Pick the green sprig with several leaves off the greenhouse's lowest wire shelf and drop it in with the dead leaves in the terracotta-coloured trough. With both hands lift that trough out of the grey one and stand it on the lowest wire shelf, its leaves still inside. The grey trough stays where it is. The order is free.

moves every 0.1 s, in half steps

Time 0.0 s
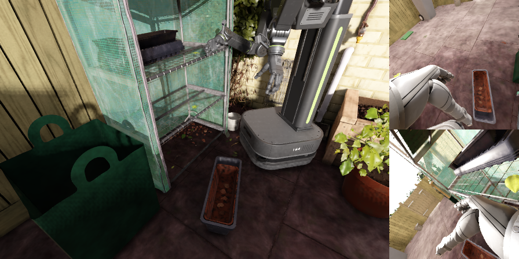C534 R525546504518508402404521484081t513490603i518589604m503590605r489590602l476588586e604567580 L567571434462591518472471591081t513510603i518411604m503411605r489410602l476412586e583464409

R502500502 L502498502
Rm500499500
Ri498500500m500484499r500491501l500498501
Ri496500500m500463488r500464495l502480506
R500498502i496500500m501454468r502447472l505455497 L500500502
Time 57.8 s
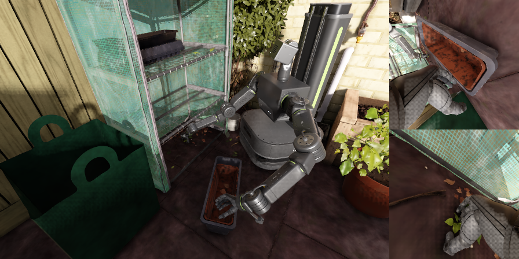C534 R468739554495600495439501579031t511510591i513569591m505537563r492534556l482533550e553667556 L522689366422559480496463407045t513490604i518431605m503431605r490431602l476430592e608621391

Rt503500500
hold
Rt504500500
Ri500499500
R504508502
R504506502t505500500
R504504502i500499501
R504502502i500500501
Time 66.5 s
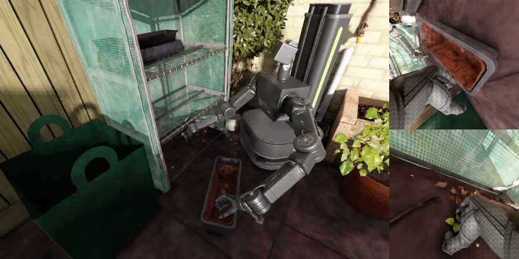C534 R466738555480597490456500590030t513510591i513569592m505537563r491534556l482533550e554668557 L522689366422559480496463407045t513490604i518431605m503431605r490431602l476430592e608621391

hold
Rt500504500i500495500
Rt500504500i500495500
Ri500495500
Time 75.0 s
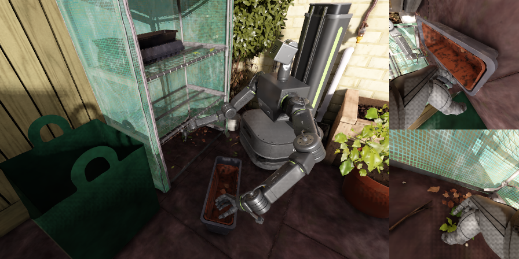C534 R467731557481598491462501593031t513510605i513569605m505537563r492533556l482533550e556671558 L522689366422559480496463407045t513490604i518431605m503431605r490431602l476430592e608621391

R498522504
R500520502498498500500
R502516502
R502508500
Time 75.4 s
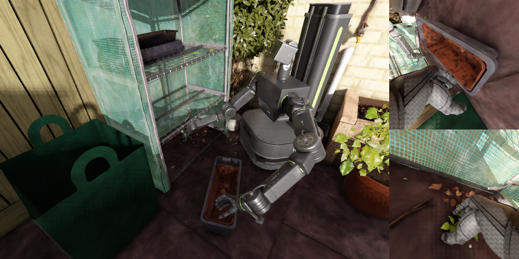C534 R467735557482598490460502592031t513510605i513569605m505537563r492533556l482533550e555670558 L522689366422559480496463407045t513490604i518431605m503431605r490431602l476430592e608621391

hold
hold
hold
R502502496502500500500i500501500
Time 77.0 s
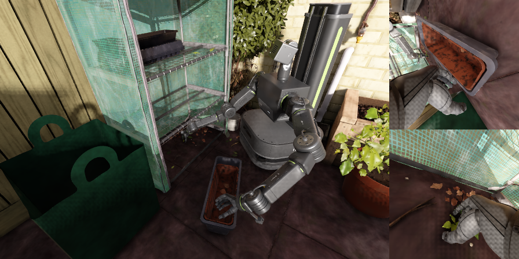C534 R467735556482598490460501592026t513513605i513567605m505537563r492533556l482533550e555669558 L522689366422559480496463407045t513490604i518431605m503431605r490431602l476430592e608621391

Rt500504500i500495500
Rt500504500i500495500
Rt500504500i500495500
Rt500501500i500499500m500500499
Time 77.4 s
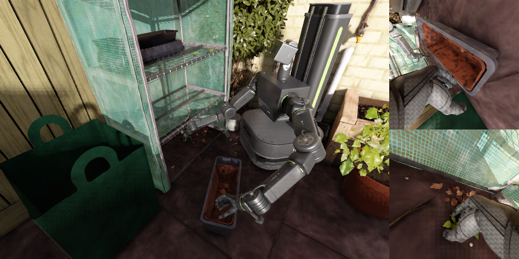C534 R467735556482598490460502592021t513516605i513563605m505537563r492533556l482533550e555669558 L522689366422559480496463407045t513490604i518431605m503431605r490431602l476430592e608621391

Rr500500499l500500499
Rm500500499
Rt500502500i500498500m500500499
Rr500501499
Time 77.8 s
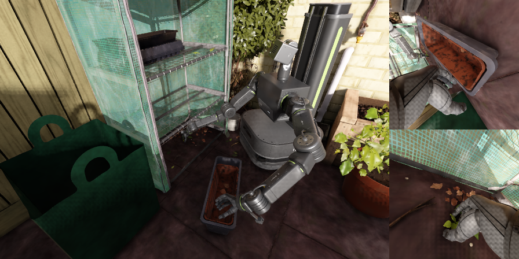C534 R467735556482598490460502592021t513516605i513563605m505537562r492533555l482533549e555669558 L522689366422559480496463407045t513490604i518431605m503431605r490431602l476430592e608621391

Rm500500499
Ri500497500
Rl501500499
R502498500
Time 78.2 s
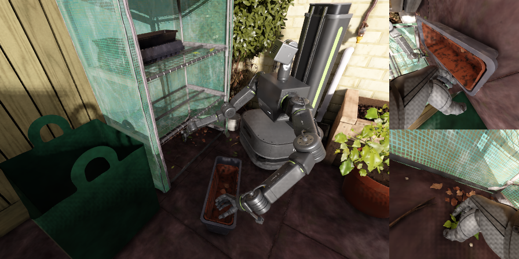C534 R467735556482598490460502592020t513517605i512563606m505537561r492534554l482533549e555669558 L522689366422559480496463407045t513490604i518431605m503431605r490431602l476430592e608621391

R503484492500494500500t500502500
R505470482502488502500
R507460461504478504500t500503499
R510460441506468504500i500497500
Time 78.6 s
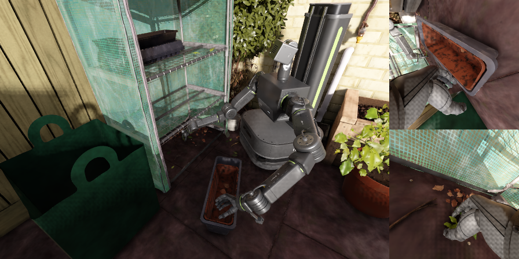C534 R467731554482598490455500589018t513518605i513561606m505537561r492534554l482533549e557672558 L522689366422559480496463407045t513490604i518431605m503431605r490431602l476430592e608621391

R513462421508460505500
R514464409510454505500t500501500e522520498
R515464401510452505500e516514505
R517466399510450505500t500501500e507508512
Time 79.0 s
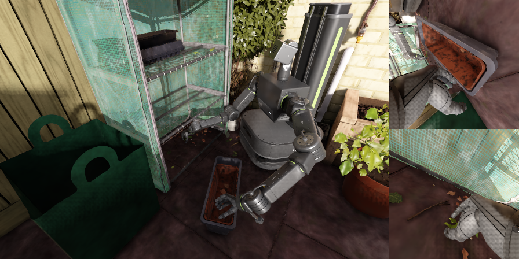C534 R469726540481598492436494577016t513520604i513559606m505537561r492534554l482533549e562676558 L522689366422559480496463407045t513490604i518431605m503431605r490431602l476430592e608621391

R521466396508450505500t500502500i500498499e508508505
R525464394508450505500e504504506
R531460394510450505500e502502504
R537456389510450505500e502502500
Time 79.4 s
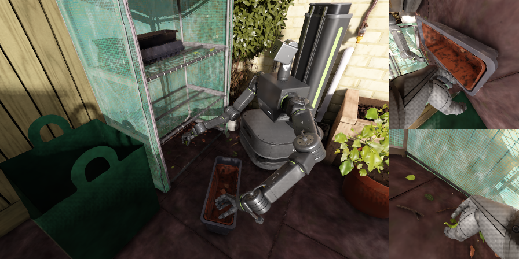C534 R473720524480598492418488556014t513521604i513558605m505537561r492534554l482533549e563677559 L521689366422559480496463407045t513490604i518431605m503431605r490431602l476430592e608621391

R542452387510450505500e498498498
R548448384508450505500e494494496
R556446382508450505500e493492492
R560444382510450503500
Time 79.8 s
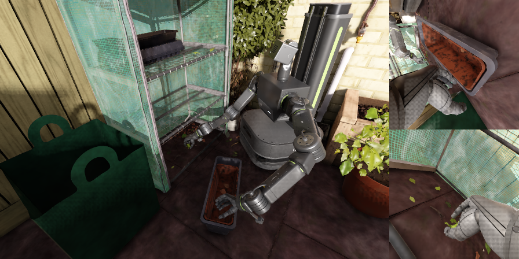C534 R480712505479598492407483531014t513521604i513558605m505537561r492534554l482533549e562676558 L522689366422559480496463407045t513490604i518431605m503431605r490431602l476430592e608621391

R566442381510450503500
R568440383510452505500
R570438383508452505500e486482471
R572440383508454505500e470468474
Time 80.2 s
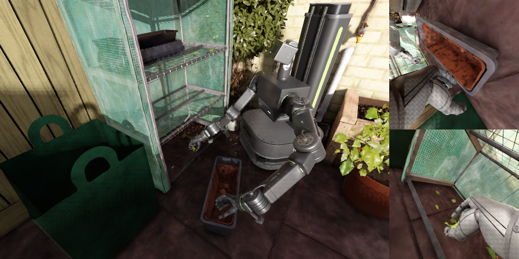C534 R491703486479598493402479504014t513521604i513558605m505537561r492534554l482533549e562675553 L521689366422559480496463407045t513490604i518431605m503431605r490431602l476430592e608621391

R574444385508452505500e454452479
R580450386510452503500e450442477
R587458390510450503500e448434473
R593466393510450503500e452428467
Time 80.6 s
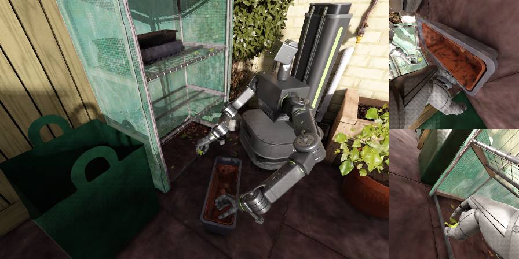C534 R503695468478597493405477477014t513521604i513558605m505537561r492534554l482533549e555667550 L521689366422559480496463407045t513490604i518431605m503431605r490431602l476430592e609621391

R597476399510450503500e457426463
R602484403510450503500e463422456
R606492407510450503500e476432449
R606496411510450503500e494450444
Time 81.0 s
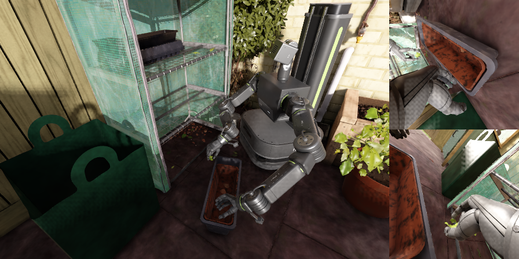C534 R517692454477597493414476454014t513521604i513558605m505537561r492534554l482533549e549656543 L521689366422559480496463407045t513490604i518431605m503431605r490431602l476430592e609621391

R606502413510450503500e512472441
R601512417508452503500
R580538432508456503500
R555562454506464504500
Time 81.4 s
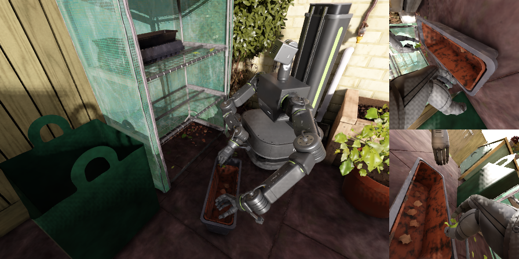C534 R535694438477597492432478430014t513521604i513558605m505537561r492534554l482533549e551652534 L521689366422559480496463407045t513490604i518431605m503431605r490431602l476430592e609621391

R528570476504474504500
R513564489502482502500e526536496
R504542498e520530501
hold
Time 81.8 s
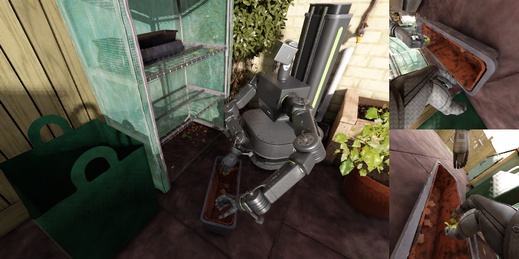C534 R539704435477597492442479421014t513521604i513558605m505537561r492534554l482533549e555657532 L521689366422559480496463407045t513490604i518431605m503431605r490431602l476430592e609621391

hold
hold
hold
hold
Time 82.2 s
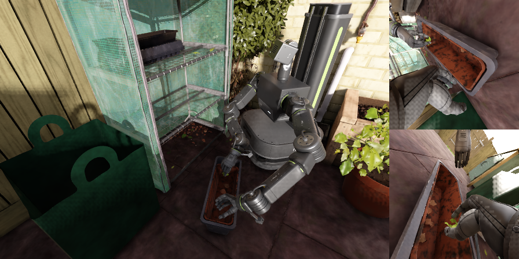C534 R538705435477597492442479421014t513521604i513558605m505537561r492534554l482533549e556658533 L522689366422559480496463407045t513490604i518431605m503431605r490431602l476430592e609621391

Rt500499501i500501501
Rt499493502i500506502m500498508r500500502l500500501
Rt499482502i501519502m499508528r499499520l501496510
Rt500477499i503524499m497532541r498521544l499506532
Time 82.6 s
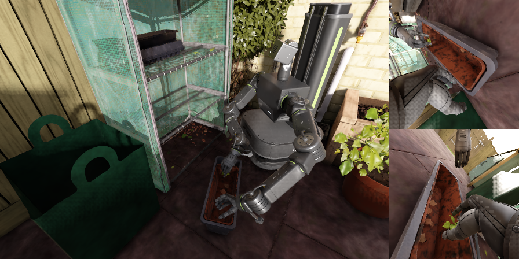C534 R538705435477597491442479421034t512508607i513572608m504538581r491532568l483530556e556658533 L522689366422559480496463407045t513490604i518431605m503431605r490431602l476430592e609621391

Rt501478497i504519498m498552533r496548544l496533540
Rt501485497i503512497m499544515r499549525l491555525
Ri502507498r500531505l495543507
Rm501508499r501513498l499522496
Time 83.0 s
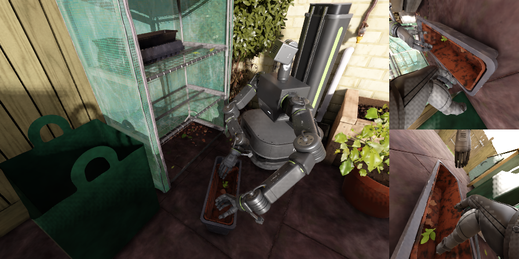C534 R538705435477597491442479421081t513490603i517586605m503588605r490583604l476581590e556658533 L522689366422559480496463407045t513490604i518431605m503431605r490431602l476430592e609621391

Ri501503499r500509498l501509495
Rl500506497
Rm500501500
Rr500501500
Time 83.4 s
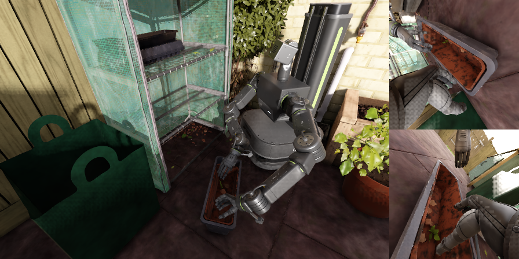C534 R538705435477597491442479421081t513490603i518587605m504589605r490590602l476587586e556658533 L522689366422559480496463407045t513490604i518431605m503431605r490431602l476430592e609621391

hold
hold
hold
hold
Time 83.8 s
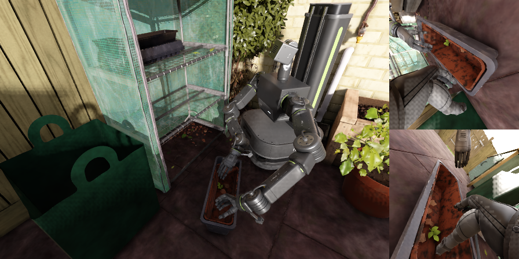C534 R538705435477597491442479421081t513490603i518587605m504590605r490590602l476588586e556658533 L522689366422559480496463407045t513490604i518431605m503431605r490431602l476430592e609621391

hold
hold
hold
hold
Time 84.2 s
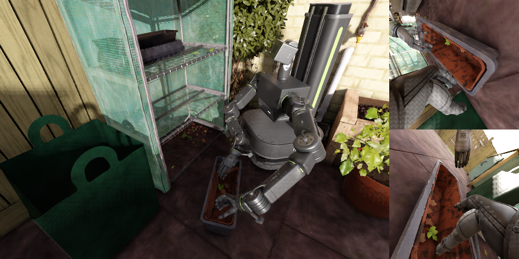C534 R538705435477597491442479421081t513490603i518587605m504590605r490590602l476588586e556658533 L522689366422559480496463407045t513490604i518431605m503431605r490431602l476430592e609621391

R502494500502500502500t500502500i500498500m500497500r500497500l500498501 L502510502
R502490502502498504500t500507501i500492500m500492500r500492500l500494503 L504524502502502502500
R502484502504496506500t499512501i500489500m500488500r500488500l501492504 L506544504504504502500
R500478504506494506500t499515500i500491499m500488500r500488500 L508556503504504502500
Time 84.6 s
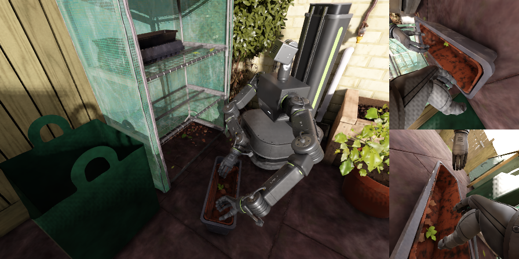C534 R539704435475597493444479420066t513499605i517577606m504580605r490580602l477581589e556657533 L522694366421559481495464407045t513490604i518431605m503431605r490431602l476430592e607623391

R500472504509494507500t500513500i500491499m500488500r500488500l500494503 L508556505504504502500
R500468506511492509500t500512500i500488500m500488500r500488500l500490502 L508552503504502502500
R500466506513490513500t500513500i500487500m500488500r500488500l500489502 L504558504
R501466510515488513500t500513500i500488500m500488500r500488500l500489500 L502562502
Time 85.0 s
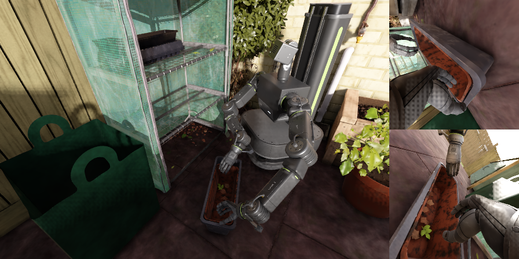C534 R538699436470595497449481416036t512515604i517563605m504564605r490564602l477569592e554655532 L523703367421559484494466406045t513490604i518431605m503431605r490431602l476430592e604629393

R501470512517488515500t500501500i500499500m499500500r500494500l500492500 L500528502
R501474514517488515500t501507499i500496500m500498500r500495500l500491500 L502488502
R501478516517488517500t500502500m500495500r500497500l500498500 L502490500
R501484516517486517500t500503500m500495500l500496500e494490502 L502514502
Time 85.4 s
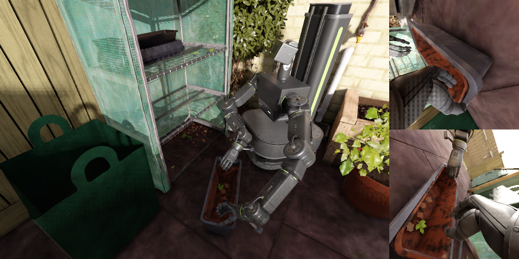C534 R538695439462592504456485411025t513521604i517558605m504559605r490558602l477561592e552651532 L523705367421559484494466406046t513490604i518431605m503431605r490431602l476430592e603631394

R499490518517486517500m500499500l500498500e498502504 L500506502
R501494520517486515500t501509498i500495499m500499499e498504506 L500480502
R502498522517488515500t500501500i500499500m500498500e496502506 L500488500
R500502524517488515500t500505499i500498500e499508508 L500514502
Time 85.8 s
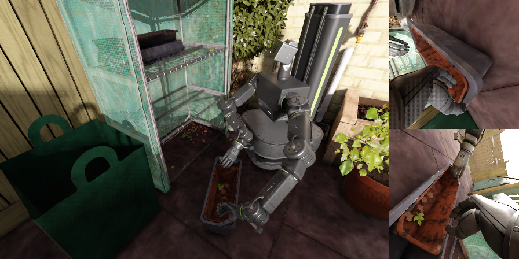C534 R538694442454588509464490407018t513525604i517555605m503557605r490557602l477559592e551651533 L523705367421559484494466406046t513490604i518431605m503431605r490431602l476430592e603631394

R500506524517488517500t499496501i500502500e503514510 L500508502
R500506524517486517500i500502500e503514510 L500480502
R502504522517486517500e499506508 L502488500
R502506524519486517500e501510510 L502514502
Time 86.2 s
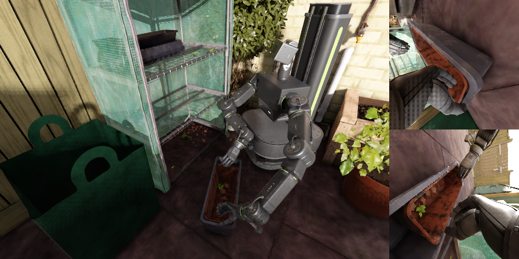C534 R538695446445582514471497404022t512522604i517557605m503557605r490557602l477559592e551652535 L523705367421559484494466406046t513490604i518431605m503431605r490431602l476430592e603631394

R500506524519488517500e503516510 L502508502
R500506524517488515500e503516512 L500480502
R500506524517488515500e505518512 L502488500
R500506522517488515500e507522514 L500514502
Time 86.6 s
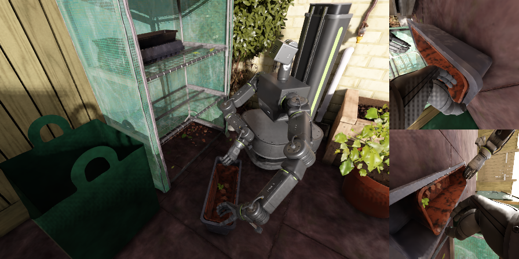C534 R537696450437576517478504402022t512522604i517557605m503557605r490557602l477559592e551655537 L523705367421559484494466406046t513490604i518431605m503431605r490431602l476430592e603631394

R502508522515488515500e509524513 L502508502
R499510520513490513500e509522511 L500480502
R499514518511490511500e509520511 L502488500
R501518514511492509500e511520509 L500514502
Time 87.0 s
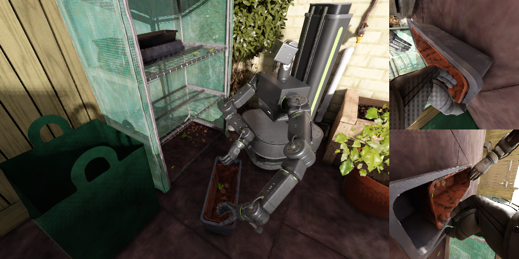C534 R537697452431570519483509402022t512522604i517557605m503557605r490557602l477559592e552658540 L523704367421559484494466406046t513490604i518431605m503431605r490431602l476430592e603631394

R501522510e514524505 L500508502
R500522506e516526503 L500480502
R500522502e518526503 L502488500
R500522500500500502500e518526503 L500514500
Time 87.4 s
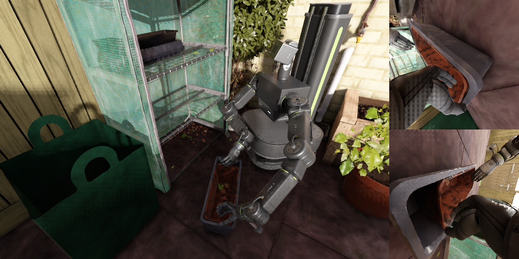C534 R537701454429568519485512402022t512522604i517557605m503557605r490557602l477559592e554662541 L523705367421559484494466406046t513490604i518431605m503431605r490431602l476430592e603631394

R500522500e516520501 L500506502
R500520500 L500480502
R502520502 L502488502
R502520500 L502514502
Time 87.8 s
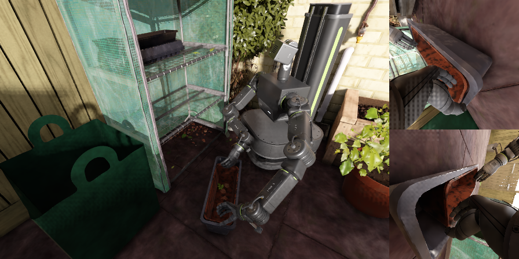C534 R537705454429568520485512402022t512522604i517557605m503557605r490557602l477559592e557665541 L523705367421559484494466406046t513490604i518431605m503431605r490431602l476430592e603631394

R500520500 L502508502
R500518500e514516501 L500480502
R500516502 L500488500
R500516502 L500514502
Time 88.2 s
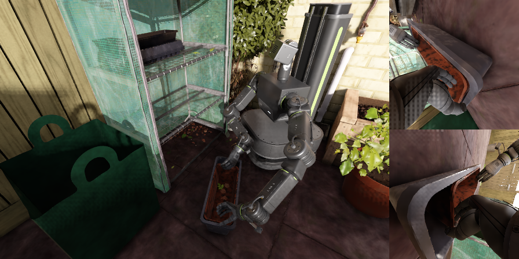C534 R537708454429568520485512402022t512522604i517557605m503557605r490557602l477559592e558667541 L523705367421559484494466406046t513490604i518431605m503431605r490431602l476430592e603631394

L502508500
L500480502
L502488500
L500514502
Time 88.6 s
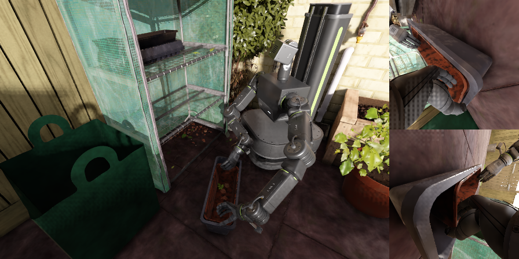C534 R537709454429568520485512402022t512522604i517557605m503557605r490557602l477559592e559667541 L523705367421559484494466406046t513490604i518431605m503431605r490431602l476430592e603631394

L502508502e486504505
L500480502e498486496
L502488500
L500514500
